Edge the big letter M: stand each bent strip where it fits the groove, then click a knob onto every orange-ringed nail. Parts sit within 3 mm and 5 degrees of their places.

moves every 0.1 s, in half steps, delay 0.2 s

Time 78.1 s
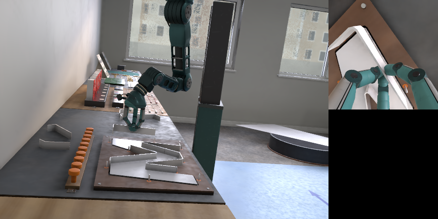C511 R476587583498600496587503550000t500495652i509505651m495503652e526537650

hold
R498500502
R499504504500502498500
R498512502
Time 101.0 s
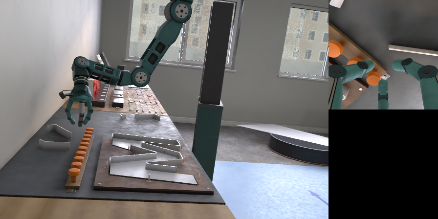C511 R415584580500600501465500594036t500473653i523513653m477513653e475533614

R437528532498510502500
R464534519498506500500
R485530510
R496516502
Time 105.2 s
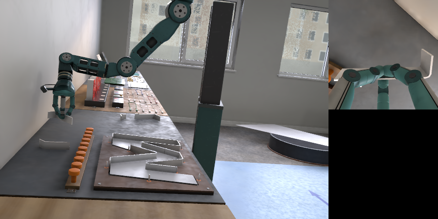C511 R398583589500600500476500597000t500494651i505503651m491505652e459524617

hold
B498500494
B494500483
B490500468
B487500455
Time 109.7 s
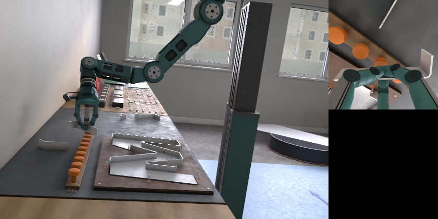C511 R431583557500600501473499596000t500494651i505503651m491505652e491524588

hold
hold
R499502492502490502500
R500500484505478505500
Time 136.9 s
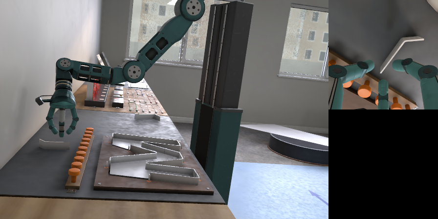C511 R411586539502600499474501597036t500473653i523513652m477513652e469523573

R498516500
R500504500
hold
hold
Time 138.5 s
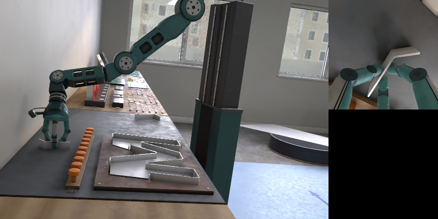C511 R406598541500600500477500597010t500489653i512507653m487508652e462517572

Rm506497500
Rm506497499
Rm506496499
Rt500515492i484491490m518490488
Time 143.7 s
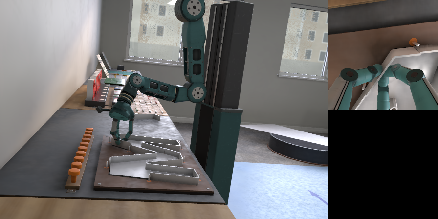C511 R466594556501600500548500587000t500490652i506503649m495503651e537540590

R500502502t502536471m532475464
R500504500t502536471m532475464
R500506500t502536471m532475464
R500506498t502536470m532475464
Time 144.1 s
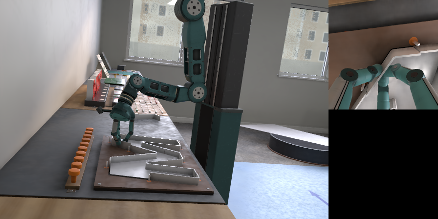C511 R466595557501600500548500587000t500490652i506503649m495503651e538540590

R498504498t502536470m532475464
Rt502536470m532475464
Rt502536471m532475465
R500500500t502536471m532475465
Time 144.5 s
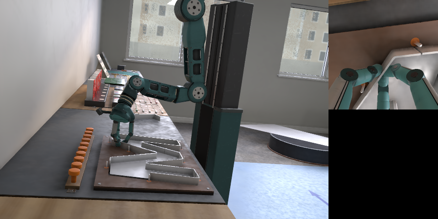C511 R466596556501600500548500587000t500490652i506503649m495503651e538540590

Rt502536471m532475465
Rt502529479i472484474m526479475
Rt501511494i489494493m510492493
Rt500499500i501500500m499500500
Rt500499500
Rt500499500i501501500m499501500
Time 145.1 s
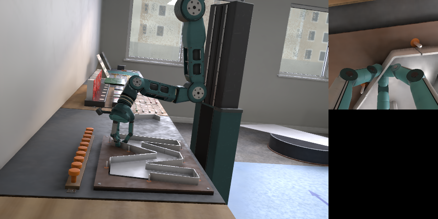C511 R466596556501600500548500587000t500489652i506503650m494503652e538540590

Rt500499499i502501499m499501499
Rt500496499i505503500m494503499
Rt500488499i511506502m486508500
Rt500486500i513508503m484509501
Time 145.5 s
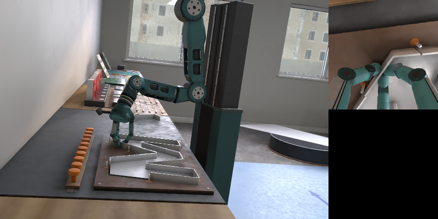C511 R466596556501600500548500587005t500486652i508505650m492504652e538540590

Rt500491500m489506501
Rt500497501
hold
Ri501501500
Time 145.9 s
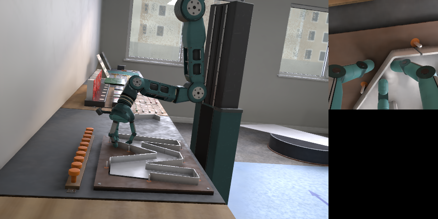C511 R466596556501600500548500587034t500473652i521512652m478513652e538540590

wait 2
R500488500
R499472504
R492454517500508502500
R486446536500520500500
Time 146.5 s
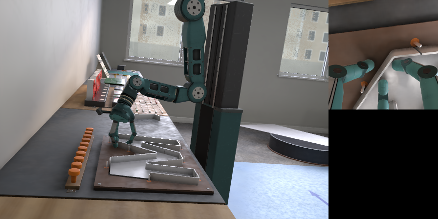C511 R466595556501600500548499587036t500473653i522513652m477513652e538540590

R478460563500534500500
R469478588500544500500
R467492607500550500500
R466498619500554500500
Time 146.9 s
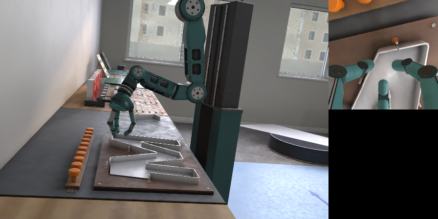C511 R463585564500600500560500580036t500473653i522513652m477513652e538540588

R471502626502556500500
R475502628502554500500
R482502631502552500500
R488502632502552500500
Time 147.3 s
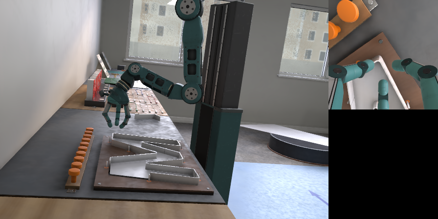C511 R456584589500600499586501551036t500473653i522513652m477513652e534541582

R494502634502552500500
R498502633502550500500
R504502634502548500500
R510500634502548498500
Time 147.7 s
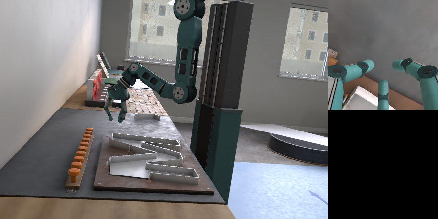C511 R454584617499600498599501514036t500473653i522513652m477513652e524542584

R516500633502548498500
R522502632502548500500
R530502631502546500500
R534500631502546500500
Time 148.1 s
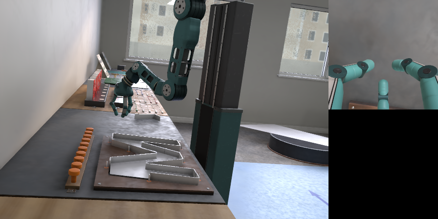C511 R456584645500600498598500479036t500473653i522513652m477513652e515541593

R540500628502546500500
R546502625502546500500
R554502624502546498500
R559500620502544498500
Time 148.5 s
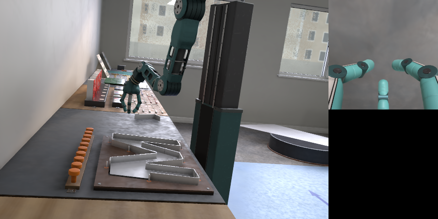C511 R462585670499600498587500450036t500473653i522513652m477513652e510538608

R562500613502544500500
R563504605502542500500
R555516584502534498500
R542528561502526498500
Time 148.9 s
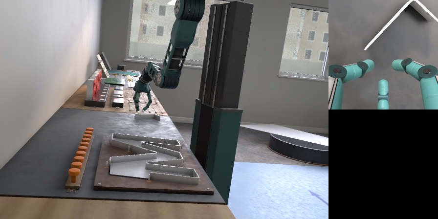C511 R476585699499600498562499422036t500473653i522513652m477513652e509532624

R524534535502514500500
R510530515502506500500
R502518502
hold
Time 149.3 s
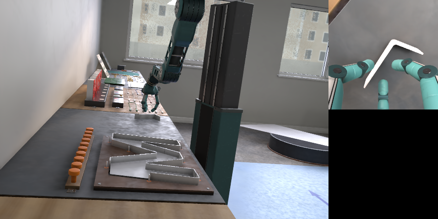C511 R485590713499600498546499411036t500473653i522513652m477513652e510526634

R498500498502500500500
R498500500
hold
Rt500504500i498499500m502499500
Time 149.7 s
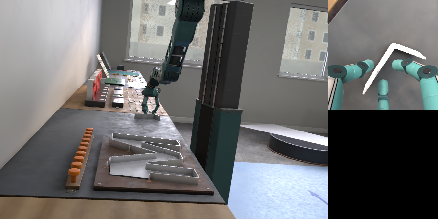C511 R486592713499600499545500411036t500473653i522513652m477513652e509526634

R500506500t500506500i496498500m504498500
R500514500t500506500i496498500
R500520500t500506500i496497500m504498500
R500524500t500506500i496497500m504498500
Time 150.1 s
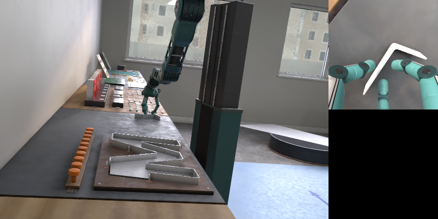C511 R486593713500600500545500411031t500477653i521512652m479512652e509526634

R500520500t500506500i496497500m504498500
R500512500t500506500i495497500m504498500
Rt500506500i495497500m504498500
R500502500t500506500i495497500m504498500
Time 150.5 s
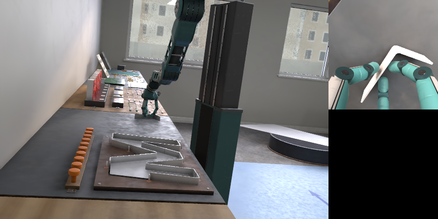C511 R486597714499600500545500411019t500484653i516509653m483510652e509525635

Rt500506500i495497500m504498500
Rt500501500i499500500m504497500
Rt500500499m505497500
Rm506497500
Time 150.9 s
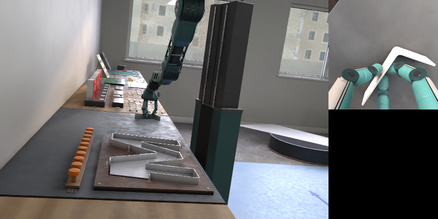C511 R485598714499600500545500411009t500490653i512507653m487508653e509525636

Rm506497499
Rt500503499i498499499m503498499
Rt500516491i481489488m518489487
Rt500529481i467481473m532481471
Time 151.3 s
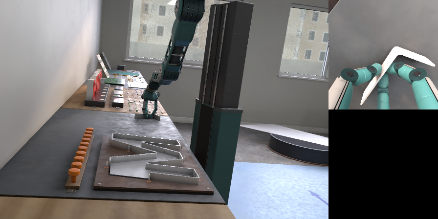C511 R485598714499600500545500411007t500489653i512507653m491505654e509525636

Rt500536471i462478460m539477457
Rt500536471i465480464m537478460
Ri466480465m536479461
Rt500535472i465480463m535479462
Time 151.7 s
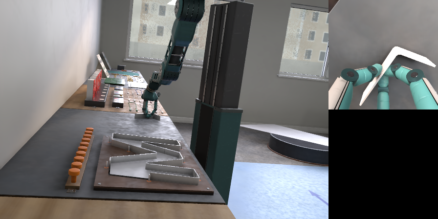C511 R486598714499600500545500411000t500490652i506503650m495503651e509525636

R500498500t500535473m535479463
R500490500
R500482500
R500468498
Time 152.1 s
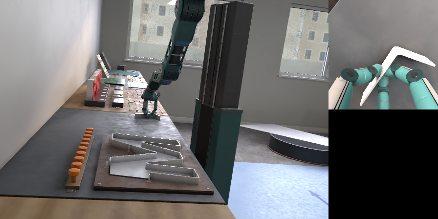C511 R485598714499600500545500411000t500490652i506503650m495503651e509525636

R500454498
R500448500i465479462m534479463
R500448500i466479462m534479464
R500460500i466478462m534479464
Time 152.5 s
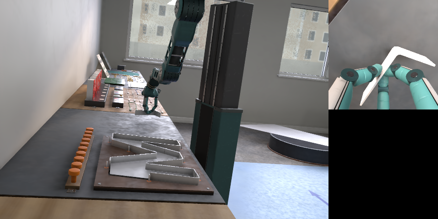C511 R485591714499600500545500411000t500490652i506503650m495503651e509526634

R500476500i466478462m534478464
R500490500i466478461m534478464
Ri466478461m534478464
Ri466478461m534478464
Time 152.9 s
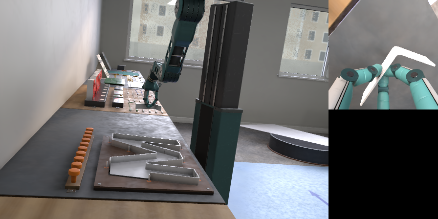C511 R485583714499600500545500411000t500490652i506503650m495503651e510526634

Ri466478461m534478465
Ri466477461m533478465
R500498500i466477461m533478465
Ri466477460m533478465
R498498496i466477460m533478465
R491500489500496500500i466477460m533478465
R474500471500488500500t501535473i466477460m533478466
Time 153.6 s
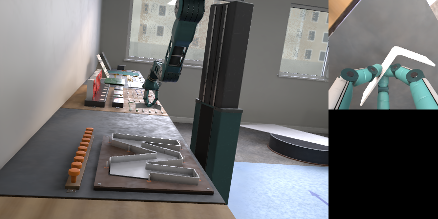C511 R485582714499600500545500411000t500490652i505503650m495503651e510526634

R457500449500478500500t501535473i466476460m533478466
R440500423500470500500t501535472i466476459m533478466
R430500404500462500500t501535472i466476459m532478466
R426500392500460500500t501535473i466476460m532478467
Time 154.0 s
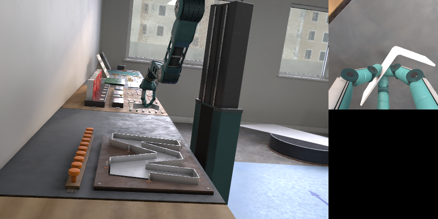C511 R480582708499600500552500415000t500490652i505503650m495503651e508529629

R430502386498460500500t501535472i466476459m532478467
R435502381498458500500t501535472i466476459m532478467
R439500381498458500500t501535473i466476459m532478468
R443500378498460500500t501535473i466476459m532478468
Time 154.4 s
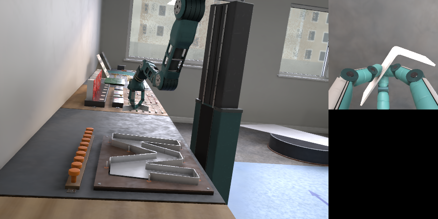C511 R465582685500600500574500433000t500490652i505503650m495503651e507535615

R448500375498462500500t501535473i466476459m531478468
R456502372498462500500t501535472i466476458m531478468
R460502372498460500500t501535473i466476459m531478469
R466500369498460500500t501535472i466476458m531478469
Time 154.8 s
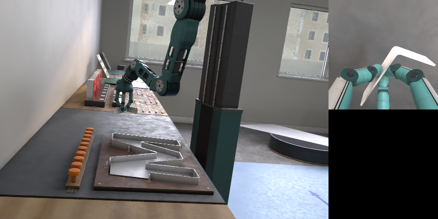C511 R452582659500600500591500459000t500490652i505503650m495503651e509539601

R470500369498462500500t501535472i466475458m531478469
R476500368498462500500t501535473i466475458m530478470
R480500367498462500500t501535473i466475458m530478470
R486502367498462500500t501535473i466475458m530478470
